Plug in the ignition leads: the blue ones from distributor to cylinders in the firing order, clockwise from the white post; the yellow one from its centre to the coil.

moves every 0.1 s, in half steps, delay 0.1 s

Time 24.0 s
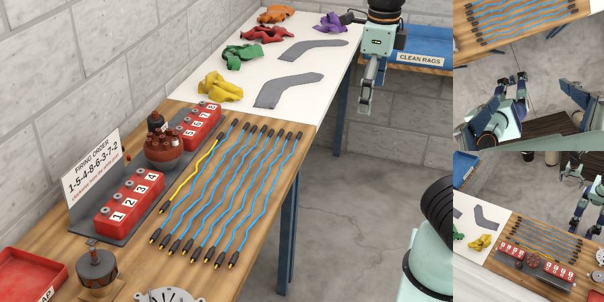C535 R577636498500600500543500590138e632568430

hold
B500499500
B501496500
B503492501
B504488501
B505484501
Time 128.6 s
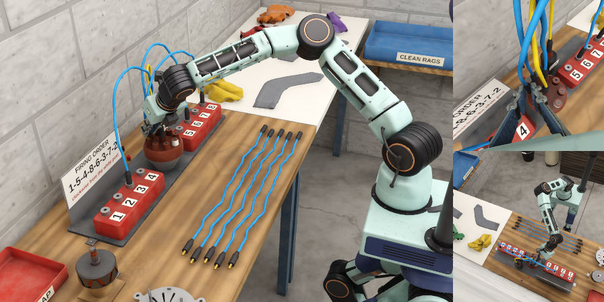C535 R440692562461577550580502560014e550621549

R502528499498500496500
R502538499495500494500
R502544499494500492500
R504554498493500490500
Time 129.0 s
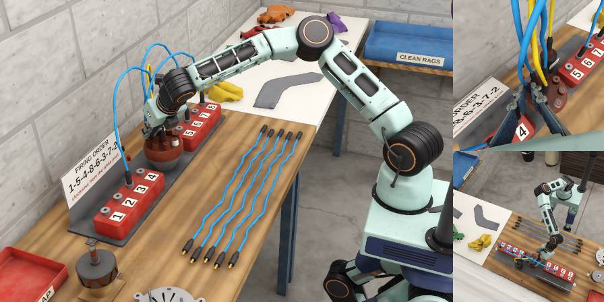C535 R440694562460577550580502560014e549622550

R504562498492500488500
R504562498
R504554498
R502542499492500493500
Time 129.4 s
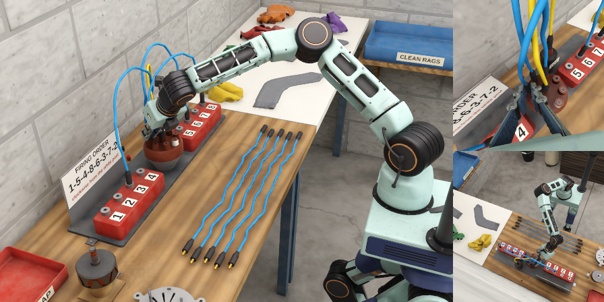C535 R440695562461577551580501560013e548623550

R502528499494500496500
R500514500495500498500
R500502500497500499500
R500500500498500501500
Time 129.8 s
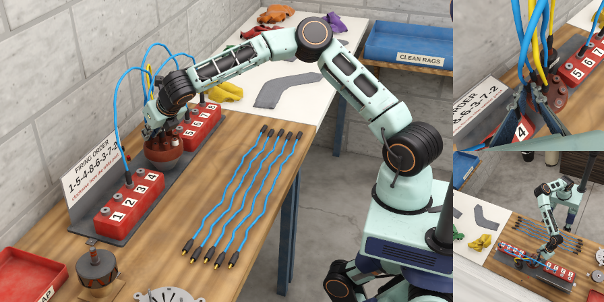C535 R440695562461577550580501561013e549622550

hold
hold
R500498500498500501510
R500498500498500501509
hold
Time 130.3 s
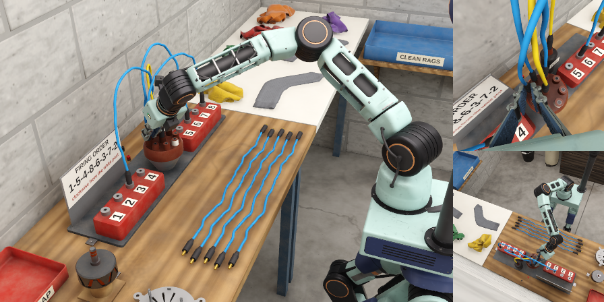C535 R440695562461577550580501561015e550622550

hold
R501500497
R507498488499498498500
R517494479500496496500
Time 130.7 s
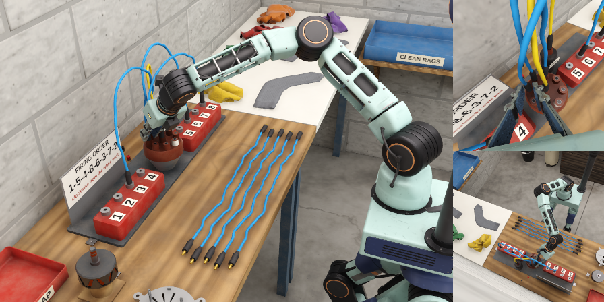C535 R440695561461578549579502561023e550621550

R531490472502492490500
R543490469502488486500
R550494483504484480500
R549496501504480476500
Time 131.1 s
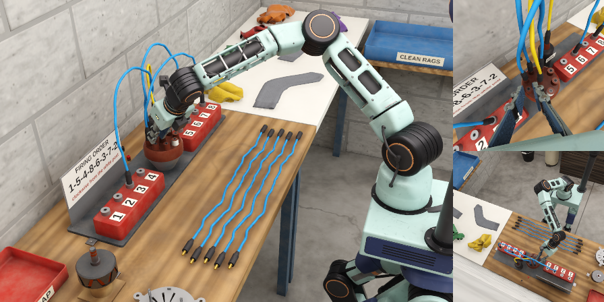C535 R447693556463580548574495567023e553618549

R548498517502476472500
R547498524502476472500
R549500528502476472500
R549502528504476471500
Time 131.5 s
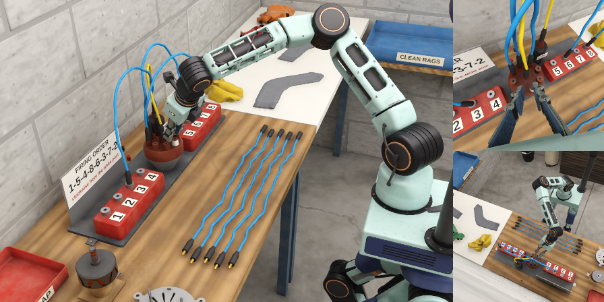C535 R458692560471585544559479578023e559615553

R547502529504476471500
R545500525504478471500
R546500527502478472500
R547500529502476472500
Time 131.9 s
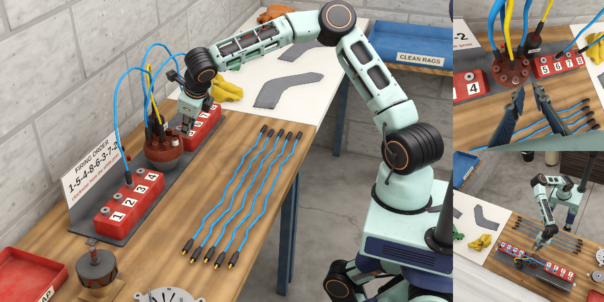C535 R470692566483589542535466587023e565614556

R547500529504476471500
R546500527504476471503
R546498527505476473500
R547498529505476473500
